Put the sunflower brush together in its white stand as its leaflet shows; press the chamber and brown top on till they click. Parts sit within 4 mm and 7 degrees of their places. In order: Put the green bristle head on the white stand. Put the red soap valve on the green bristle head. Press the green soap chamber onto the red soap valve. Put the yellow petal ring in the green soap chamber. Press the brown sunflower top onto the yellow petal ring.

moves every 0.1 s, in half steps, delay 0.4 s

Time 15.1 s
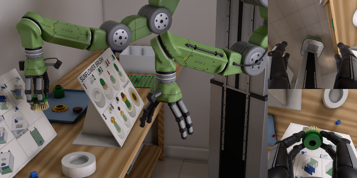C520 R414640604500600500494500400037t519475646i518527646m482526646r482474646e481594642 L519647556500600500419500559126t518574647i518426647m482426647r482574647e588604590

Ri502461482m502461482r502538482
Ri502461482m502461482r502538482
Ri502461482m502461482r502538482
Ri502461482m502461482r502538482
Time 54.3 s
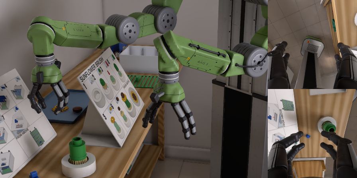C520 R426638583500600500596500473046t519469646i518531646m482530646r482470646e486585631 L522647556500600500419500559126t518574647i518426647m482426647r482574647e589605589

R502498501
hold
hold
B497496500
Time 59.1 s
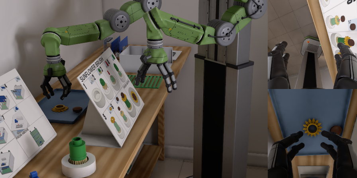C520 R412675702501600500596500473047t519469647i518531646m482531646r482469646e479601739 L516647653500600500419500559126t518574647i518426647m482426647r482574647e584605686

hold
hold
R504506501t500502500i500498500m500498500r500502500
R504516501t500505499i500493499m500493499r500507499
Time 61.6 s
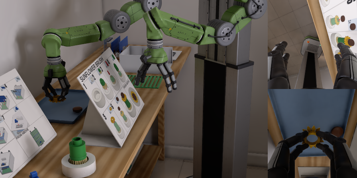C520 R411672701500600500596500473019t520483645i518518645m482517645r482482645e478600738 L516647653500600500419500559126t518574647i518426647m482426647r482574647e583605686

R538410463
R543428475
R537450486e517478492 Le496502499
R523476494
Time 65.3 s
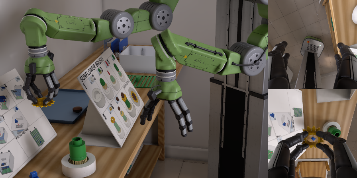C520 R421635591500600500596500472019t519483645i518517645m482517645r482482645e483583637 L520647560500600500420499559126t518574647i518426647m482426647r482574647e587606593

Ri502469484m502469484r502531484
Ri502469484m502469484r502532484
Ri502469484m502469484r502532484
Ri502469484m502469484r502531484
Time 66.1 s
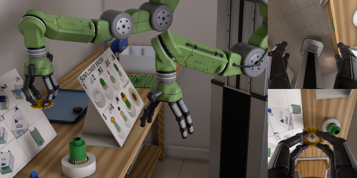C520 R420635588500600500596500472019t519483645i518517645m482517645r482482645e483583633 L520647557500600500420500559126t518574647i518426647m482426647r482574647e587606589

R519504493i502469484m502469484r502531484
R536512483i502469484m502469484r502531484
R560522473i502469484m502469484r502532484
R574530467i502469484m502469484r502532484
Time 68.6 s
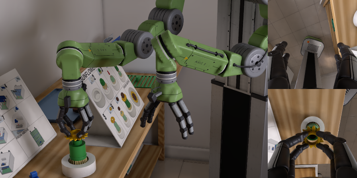C520 R449657574500600500596500472019t519483645i518518645m482517645r482482645e500600632 L520647556500600500420500559126t518574647i518426647m482426647r482574647e587606589

R502510501i502469484m502469484r502532484
R501510502i502469484m502469484r502532484
R501514502i502469484m502469484r502532484
R501512502i502469484m502469484r502532484
Ri502469484m502469484r502532484
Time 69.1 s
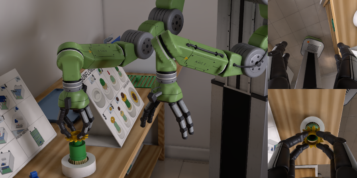C520 R449659574500600500596500472019t519483645i518518645m482517645r482482645e501601632 L520647557500600500420500559126t518574647i518426647m482426647r482574647e587606589

Ri502469484m502469484r502532484
Ri502469484m502469484r502532484
Ri502469484m502469484r502532484e498510499
R502502501i502469484m502469484r502532484
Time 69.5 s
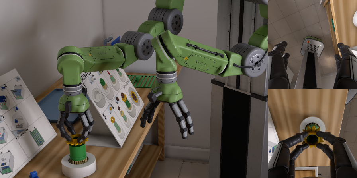C520 R449661574500600500596500472019t519483645i518518645m482517645r482482645e501602632 L520647556500600500420500559126t518574647i518426647m482426647r482574647e587606589

R502508501t499520491i502470485m502470485r502530485
R500504500t499510496i501485494m501485494r501515494
Rt500499500i500499500m500500501r500501500
Ri500501500m500501500r500499500
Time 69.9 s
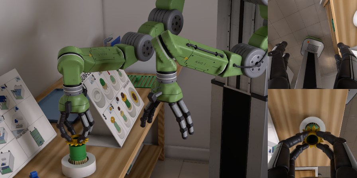C520 R449662574500600500596500472019t519483645i518518645m482517645r482482645e501603632 L520647557500600500420500559126t518574647i518426647m482426647r482574647e587606589

Rt500499500i500501500m500501500r500499500
Rt500499500i500501500m500501500r500499500
Rt500497500i500502500m500502500r500498500
Rt499491500i500509500m500509500r500491500
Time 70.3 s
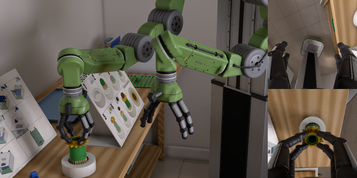C520 R449663574500600500596500472023t519481646i518519646m482519646r482480646e500604632 L520647556500600500420500559126t518574647i518426647m482426647r482574647e587606589

Rt499489500i500511500m500511500r500490500
Rt499493500i500508500m500508500r500493500
Rt500498500i500503500m500503500r500498500
R501492502
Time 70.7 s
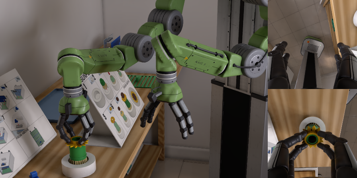C520 R449663574500600500596500472028t519478646i518521646m482521646r482478646e500604632 L520647557500600500420500559126t518574647i518426647m482426647r482574647e587606589

R501482502t500500501i500501500m500501500r500499500
R499466502499498502500
R497448503499494502500
R491444504500484500500
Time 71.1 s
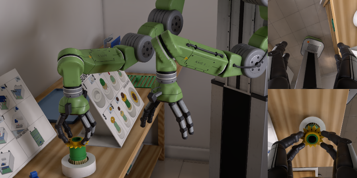C520 R449663574500600500596500472045t518470646i518530646m482530646r482470646e500604632 L520647556500600500420500559126t518574647i518426647m482426647r482574647e587606589

R482454505501472498500
R471462506501464498500
R464468509500462500500
R462472510500464500500
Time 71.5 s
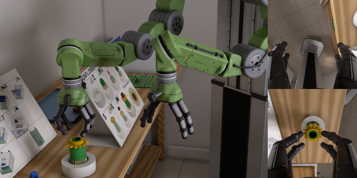C520 R448654574499600499597501476046t518469647i518531646m482531646r482469646e500602632 L520647556500600500420500559126t518574647i518426647m482426647r482574647e587606589

R462474508500464500500
R460476509499464502500
R460478509499462502500
R458482509499462502500
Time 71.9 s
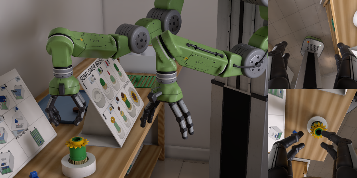C520 R441647576500600500600500502046t518469647i518531646m482531646r482469646e496595630 L520647556500600500420500559126t518574647i518426647m482426647r482574647e587606589

R456484510499464502500
R456486510500464500500
R456488510500464500500
R458490509499466502500
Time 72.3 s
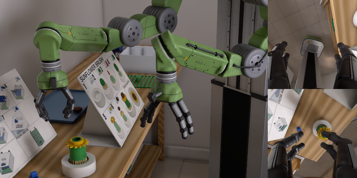C520 R432642577500600499595500530046t518469647i518531646m482531646r482469646e490589629 L520647557500600500420500559126t518574647i518426647m482426647r482574647e587606589

R462492510499468502500
R473494507499476502500
hold
R501498502
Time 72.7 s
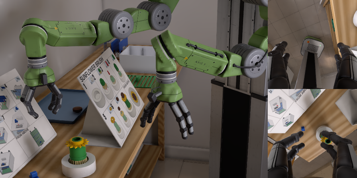C520 R422640579501600500584500555046t518469647i518531646m482531646r482469646e483581628 L520647557500600500420500559126t518574647i518426647m482426647r482574647e587606589

hold
hold
hold
hold
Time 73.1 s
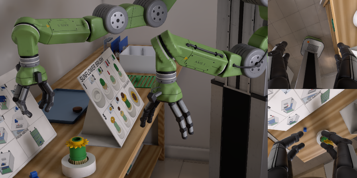C520 R417639579500600500575500566046t518469647i518531646m482531646r482469646e478576627 L520647557500600500420500559126t518574647i518426647m482426647r482574647e587606589

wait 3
B497496500
B492489500
B486482500
B480475500
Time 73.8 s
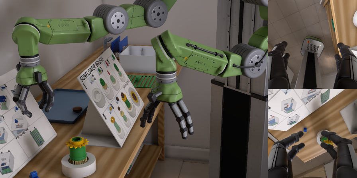C520 R417639579500600500575500566046t518469647i518531646m482531646r482469646e478577627 L520647557500600500420500559126t518574647i518426647m482426647r482574647e587606589

B475468500
B471462500
B467458500
B464454500
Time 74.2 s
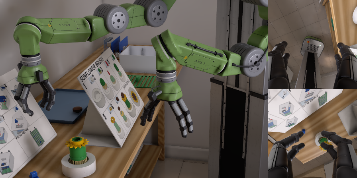C520 R417639585500600500575500566046t518469647i518531646m482531646r482469646e479577633 L520648562500600501420499559126t518574647i518426647m482426647r482574647e587606594

B461450500
B459447500
B458446500
B458445500
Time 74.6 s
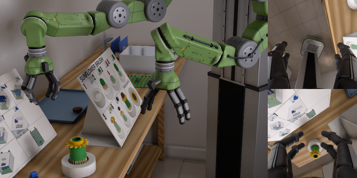C520 R417639608500600500576500566046t518469647i518531646m482531646r482469646e479577653 L521647585500600500420500559126t518574647i518426647m482426647r482574647e588606614

B458445500
B458446500
B460449500
B462452500
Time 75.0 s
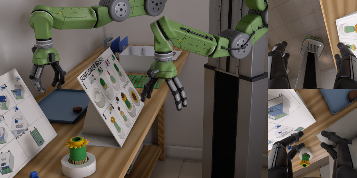C520 R418639637500600500575500566046t518469647i518531646m482531646r482469646e480577681 L521647614500600500420500559126t518574647i518426647m482426647r482574647e588606643

B466456500
B470461500
B474467500
B478472500
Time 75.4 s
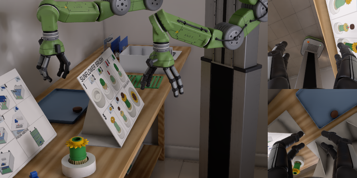C520 R418639667500600499575500566046t518469647i518531646m482531646r482469646e480577711 L521647644500600500420500559126t518574647i518426647m482426647r482574647e589606672

B484479500
B490486500
B495493500
R504500495
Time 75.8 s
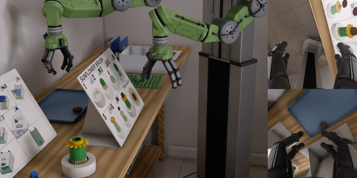C520 R419639688500600499575500566046t518469647i518531646m482531646r482469646e480577733 L522647665500600500420500559126t518574647i518426647m482426647r482574647e589606694

hold
hold
hold
hold
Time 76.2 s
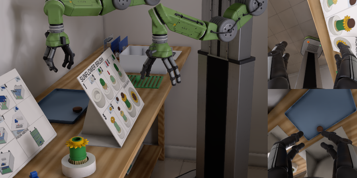C520 R419639694500600499575500566046t518469647i518531646m482531646r482469646e480577741 L522647671500600500420500559126t518574647i518426647m482426647r482574647e589606703

hold
hold
hold
hold
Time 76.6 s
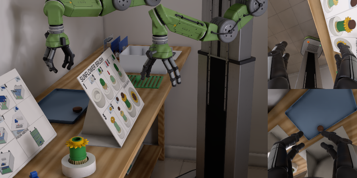C520 R419639693500600500575500566046t518469647i518531646m482531646r482469646e481577741 L522647670500600500420500559126t518574647i518426647m482426647r482574647e589606703

R504502499500498500500
R512530501500486500500
R526584505502464501500
R546638507502440501500e527562506
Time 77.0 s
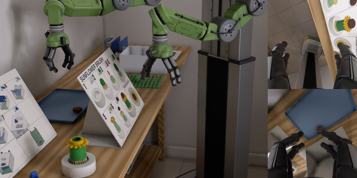C520 R419639694500600500575500566046t518469647i518531646m482531646r482469646e481577741 L522647671500600500420500559126t518574647i518426647m482426647r482574647e589606703

R562662509500428500500e537570509
R564648510498436501500e538566513
R547600509498458501500e526546510
R524544505498480501500
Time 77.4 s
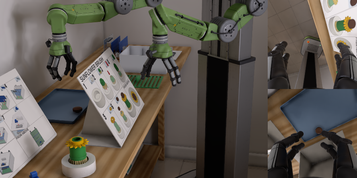C520 R422652694500600501562499579046t518469647i518531646m482531646r482469646e482581741 L522647670500600500420500559126t518574647i518426647m482426647r482574647e589606703

R508510502
hold
hold
hold
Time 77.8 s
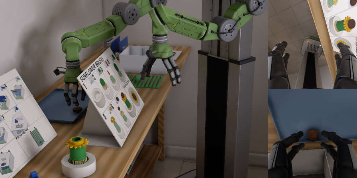C520 R433678695500600501527499596046t518469647i518531646m482531646r482469646e489594744 L522647670500600500420500559126t518574647i518426647m482426647r482574647e589606703

R501512502t500503499i500498500m500498500r500501500
R503526503t500505499i500496500m500495500r500504500
R503530503t500504500i500496500
R501526504t500502500m500497500
R501516504t500508498i500488497m500488497r500512497
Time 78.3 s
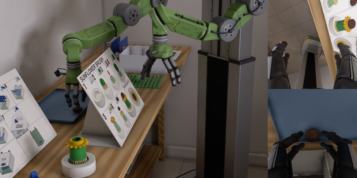C520 R433679695500600500526500597046t518469647i518531646m482531646r482469646e490595744 L522647670500600500420500559126t518574647i518426647m482426647r482574647e589606703

Rt500502500i500498500m500498500r500502500
Rt500498501i500501501m500502501r500499501
Rt500500502i500501502m500501502r500499502
Rt500507501i500493501m500493501r500506501
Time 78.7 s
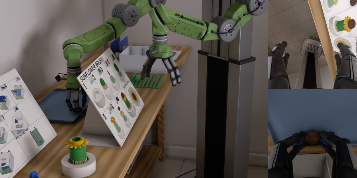C520 R433685696500600500526500597038t518474646i518527646m482527646r482473646e489595743 L522647670500600500420500559126t518574647i518426647m482426647r482574647e589606703

Rt500504500i500498500m500498500r500502500
Rt500507497i500490497m500489497r500511497
Rt500514494i500480492m500479491r500520492
Rt500521491i500471487m500470486r500529487
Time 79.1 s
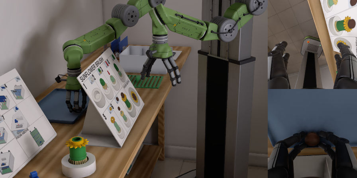C520 R433686696500600500526500597034t518475647i518525646m482524647r482475646e489596743 L522647671500600500420500559126t518574647i518426647m482426647r482574647e589606703

R502492501
R502472501i500477489
R499448502
R489424503i500476489
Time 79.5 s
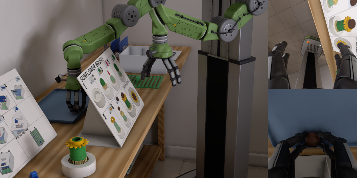C520 R433686696500600500526500597020t518482646i518518645m482518646r482482646e489596743 L522647670500600500420500559126t518574647i518426647m482426647r482574647e589606703

R477404502
R466396501e477460493
R464400502
R468416501
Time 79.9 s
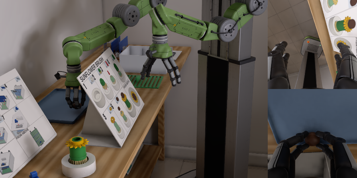C520 R433681696500600500526500597017t519484646i518516645m482517645r482483645e490596744 L522647670500600500420500559126t518574647i518426647m482426647r482574647e589606703

R477438502
R489466501
hold
hold
